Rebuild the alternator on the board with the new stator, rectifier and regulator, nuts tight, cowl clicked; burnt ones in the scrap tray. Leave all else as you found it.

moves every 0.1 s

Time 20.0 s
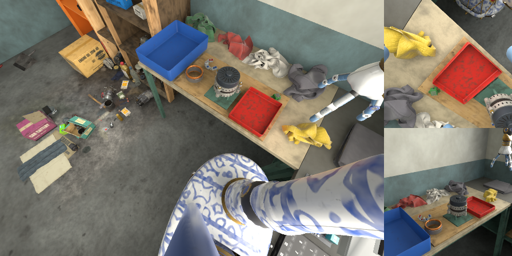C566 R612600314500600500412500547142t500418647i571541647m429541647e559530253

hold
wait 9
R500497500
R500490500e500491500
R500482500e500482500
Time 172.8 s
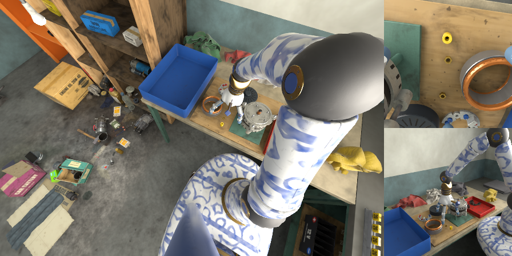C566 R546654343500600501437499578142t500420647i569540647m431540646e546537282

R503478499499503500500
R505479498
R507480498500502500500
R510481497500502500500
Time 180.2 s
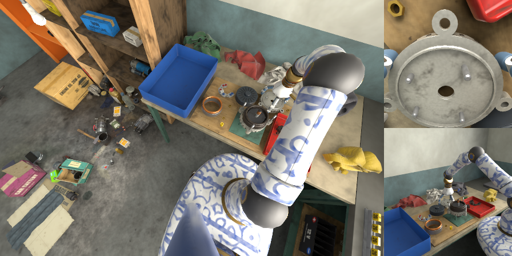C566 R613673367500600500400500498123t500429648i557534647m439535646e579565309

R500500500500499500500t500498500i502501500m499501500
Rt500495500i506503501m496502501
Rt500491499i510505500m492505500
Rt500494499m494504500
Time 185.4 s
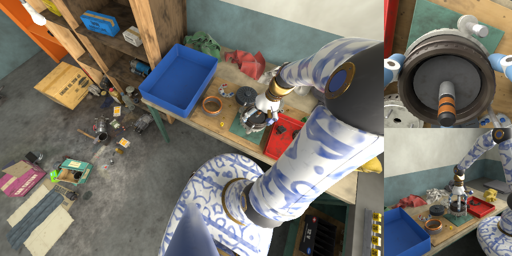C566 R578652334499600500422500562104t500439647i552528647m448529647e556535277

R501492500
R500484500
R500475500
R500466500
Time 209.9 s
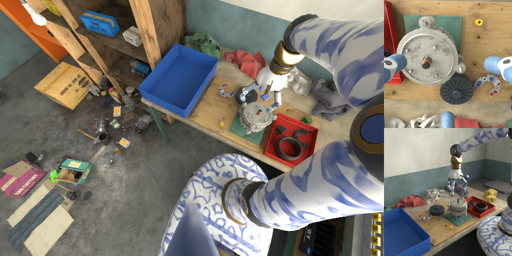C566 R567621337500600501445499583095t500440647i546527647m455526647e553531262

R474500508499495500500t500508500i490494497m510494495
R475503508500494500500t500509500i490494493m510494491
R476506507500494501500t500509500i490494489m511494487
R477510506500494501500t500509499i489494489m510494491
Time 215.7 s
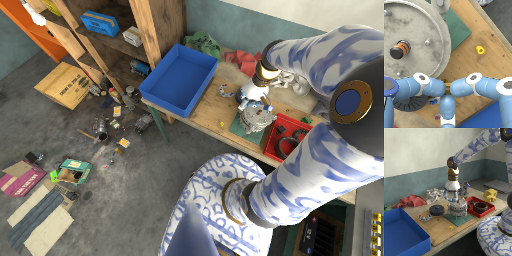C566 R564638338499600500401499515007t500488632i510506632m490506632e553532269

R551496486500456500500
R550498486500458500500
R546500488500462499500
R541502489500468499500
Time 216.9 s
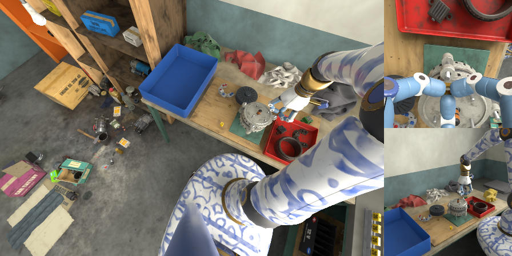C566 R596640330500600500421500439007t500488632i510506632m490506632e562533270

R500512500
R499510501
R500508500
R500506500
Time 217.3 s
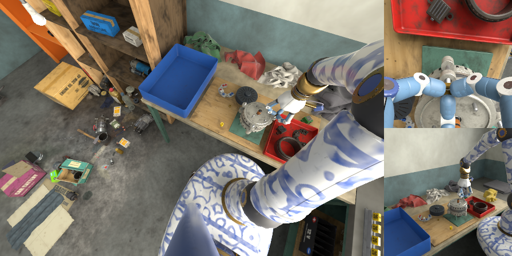C566 R596644330500600500421500438007t500488632i510506632m490506632e562534273

R500505500
R500504500500504500500
R500502500500523503500
R500502500500543505500
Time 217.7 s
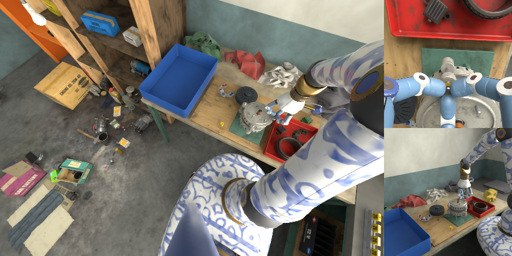C566 R596645330498600500414499449008t500488632i510506632m490506632e562535274

R500502500499554505500
R500502500498557503500
R500502500497558501500
R500501500497557501500i495496497m506495495
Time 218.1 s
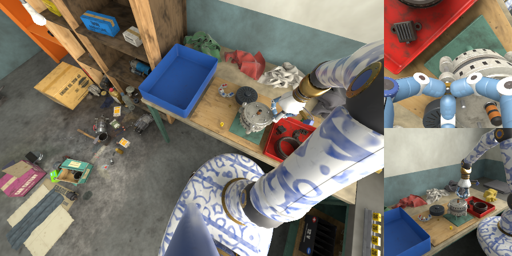C566 R596646330495600502404494526008t500488632i510506632m490506632e562535275

R500501500497557501500
R500502499496557502500e492502507
R500502499496558502500
R500501500496558501500
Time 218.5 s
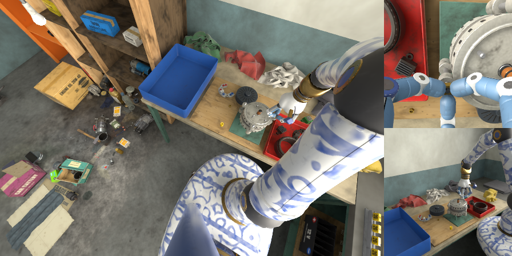C566 R596645330494600502454496589008t500488632i510506632m490506632e559535277

R500501499496557501500
R500502499496557501500
R500502499496557501500
R500501499497558501500
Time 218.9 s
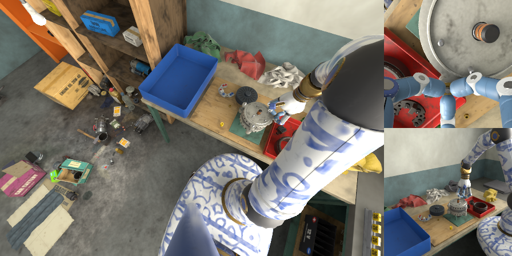C566 R596646330494600502534501594008t500488632i510506632m490506632e556536279

R500501499497558502500e490503508
R500501499496557502500
R500501499495557502500
R500501499496557501500
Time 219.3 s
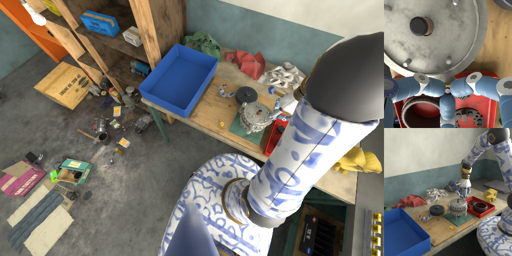C566 R596646330492600502592506538008t500488632i511505632m490505631e552537282

R500502499496557501500
R499502499496557501500e486507512
R500501500495558501500
R499501500495558501500
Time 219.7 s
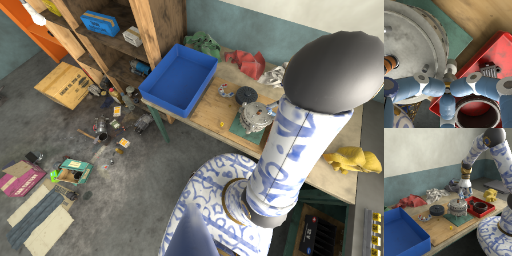C566 R596646330492600502590508457008t500488632i510505632m490505632e547540286

R500501500496557501500
R500501500496557502500i496498498m504497497
R500501500495557502500t500501499i499499499m501499499e482515518
R500502500495554501500t500499500i501500500m499500500
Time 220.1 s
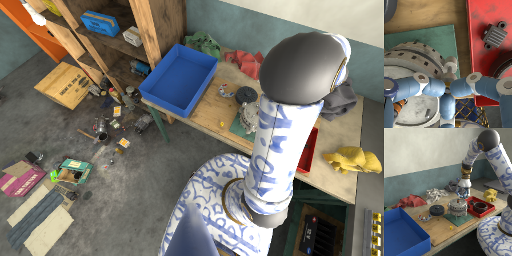C566 R596646330491600502529505405008t500488632i510505632m490505632e540544292

R500501500497534500500t500498500i501501500m499501500
R500501500499513500500t500497500i502501500m498501500
Rt500497500i503502500m497502500
Rt500495500i505503500m495503500
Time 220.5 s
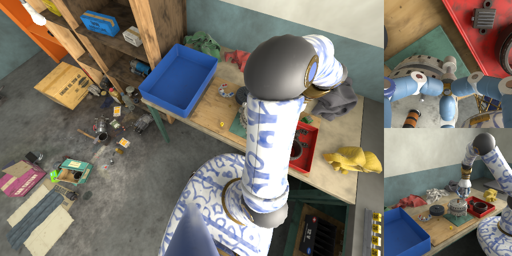C566 R596646330492600502499502400012t500485632i512506631m488506632e537546295

Ri504503501m496503501
hold
R500499500501492500500
R500499500502470500500i501501500m499501500
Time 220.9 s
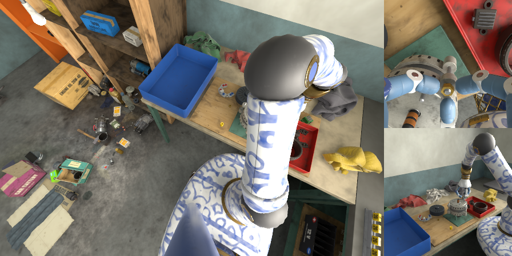C566 R596646330492600502504503400021t500481632i516509632m484509632e537546294

R500499500504450499500i501501500
R500499500505442499500
R500499500505442499500e516489486
R500499500505442499500
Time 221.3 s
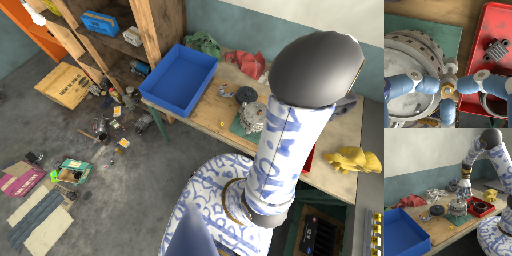C566 R596646330492600502573508432023t500481632i517510632m483510632e544541288

R500500500505441499500
R500500500505441499500
R501501500505442499500
R500501500504442499500e510496493
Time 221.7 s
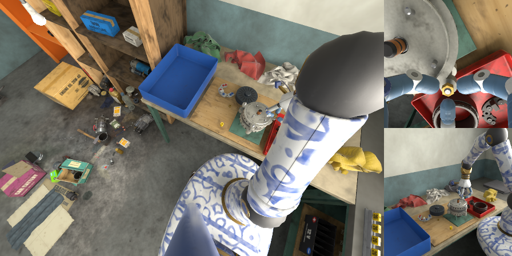C566 R596646330492600502599508511023t500481632i517510632m483510632e551538283

R500500500504441499500
R500498500505441499500
R500498500505442499500
R500499500505442499500
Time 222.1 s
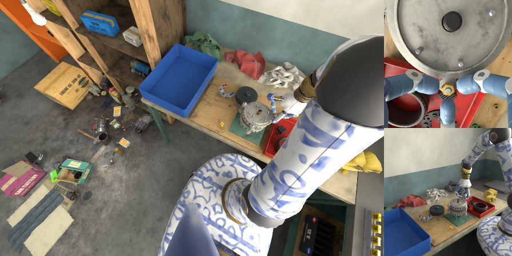C566 R596646330492600502556503583023t500481632i517510632m483510632e556536280

R500500500504441499500t500504500i496498500m504498500
R500500500504441499500t500505500e505499497
R500500500504442499500i496498500m504498500
R500501500504442499500t500504500i496497500m504498500
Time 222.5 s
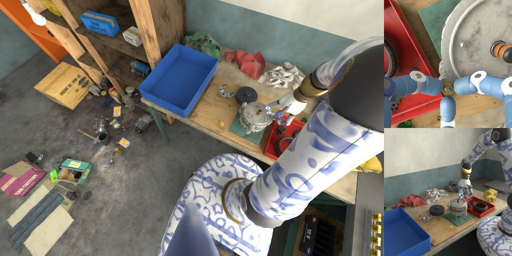C566 R596646330492600502474496596015t500485632i513508632m487508632e559536278

R500501500504441499500t500503500i496497500m504498500
R500501500505441499500t500504500i496497500m504498500
R500501500503459500500t500500499i499499499m501499499
R500501500500504500500t500502498i496497497m504498497
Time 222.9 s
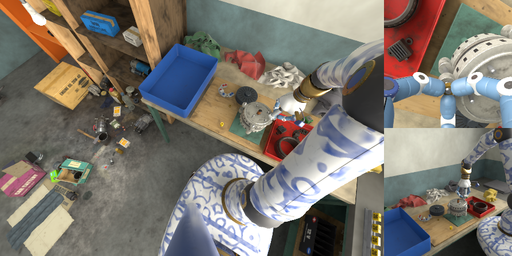C566 R596646330492600502414493551009t500488632i511506633m489506633e562535276

R500501500497542501500
R500500500496558501500e491502506
R500501500495560501500
R500501500495560501500i495498497m504497497
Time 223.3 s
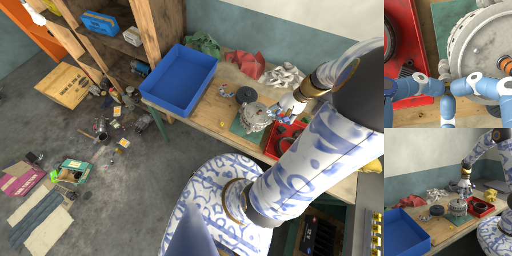C566 R596646330492600502469496595009t500487632i511506632m489506632e559536278

R500501499495560502500t500503498m505497497
R500501499495560502500t500504498i494497496m506497496
R500501499495560501500
R500501500495560501500t500504497i494495495m507497495e489503508
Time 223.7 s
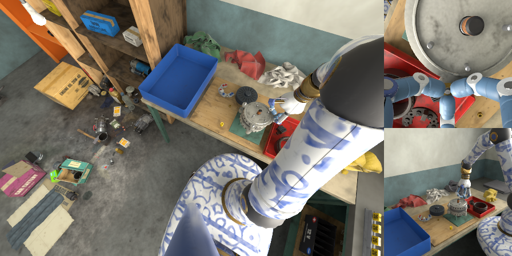C566 R596646330492600502553503585008t500488631i510506632m489505632e556536280

R500501500495560501500t500505497i493495495m508496495
R500501500495560502500i493495494m509496494
R500501500495560502500t500506496i492494494
R500501500495560501500i491494494m510496493e486506511
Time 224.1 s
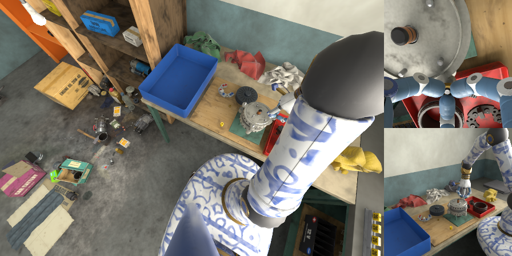C566 R596646330491600502599509513008t500488632i510506631m489505632e552538284

R500501500494560501500t500507495i491494493
R500501500494560502500t500508495i490493493m511495492
R500501500495559502500
R500501500494559501500t500509494i489492492m513494491e481511515
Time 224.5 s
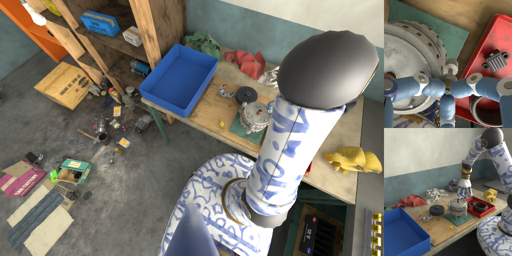C566 R596646330490599503573509432008t500488632i510506631m489505632e546541288

R500501500494560501500
R500501500494560501500
R500501500494560502500
R500501500494560502500i489492490m513494489e481519521
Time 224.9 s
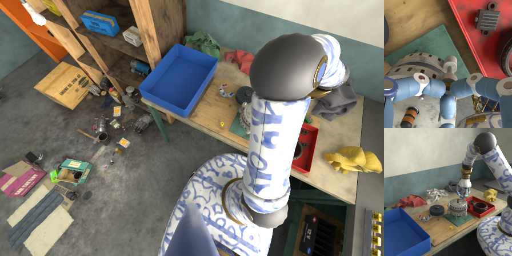C566 R596646330490599503495502400007t500488632i510506632m490506632e538546295

R500501500494559502500t500505497i493495495m508496494
R500501500493559502500t500501499i499499499m502499499
R500501500494551502500t500499500i501500500m499500500
R500501500497529501500t500498500i501501500m498501500
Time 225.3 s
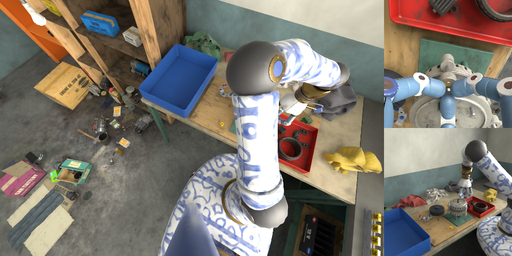C566 R596646330489599503423493436008t500488631i510506632m490506633e531554302

R500501500499509500500t500497501i502501500m497501500
Rt500497500i503502500m497502500
Rt500495500i505503500m495503500
Rt500496500
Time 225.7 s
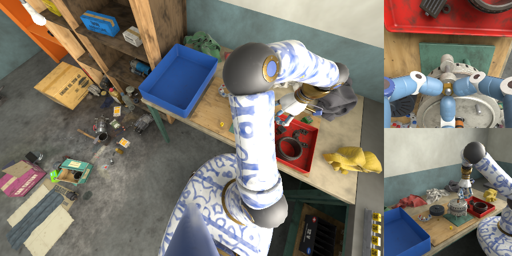C566 R596646330489599503418493443016t500484632i513508632m486508632e531555303

Rt500497501i503502501
R501500500501487500500
R501500499504463499500
R500499499506446499500i501500500
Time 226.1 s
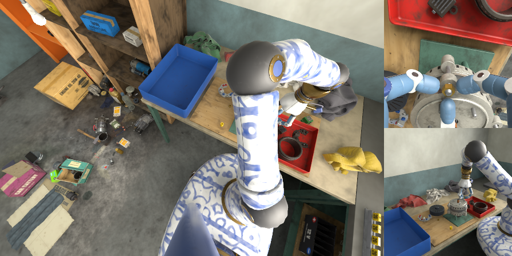C566 R596647330489599502434495425022t500481633i516510633m483509632e533553301

R500499499506440499500e515482483
R500500500506439498500
R500500500507440498500
R500499500507440499500
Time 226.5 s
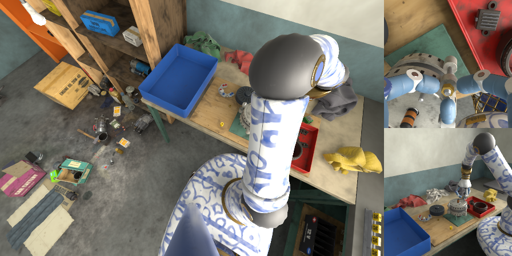C566 R596646330489599502516504401023t500481633i517510633m483509632e540545294

R501498500507440499500
R500498500506439499500e516489486
R500499500506439498500
R500501500507440499500
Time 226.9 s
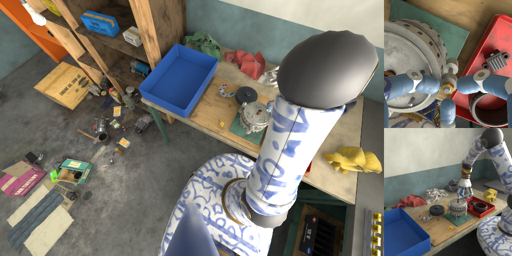C566 R596646330490599502587510451023t500481633i517510633m483509632e547540287

R500501500507440499500
R500501499506440499500e512495491
R500500500506440499500
R500500500506440499500
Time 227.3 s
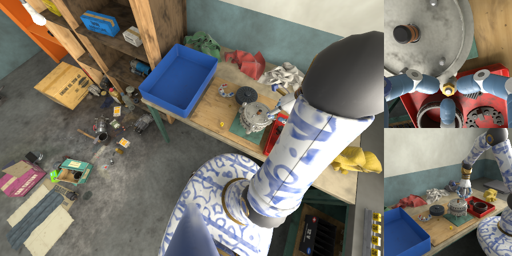C566 R596646330489599502593509537023t500481633i517510633m483509632e553538283

R500499500507439499500
R500498500507439499500
R500499500506440499500e507498494
R500500500506440499500t500505500i496498500m504498500
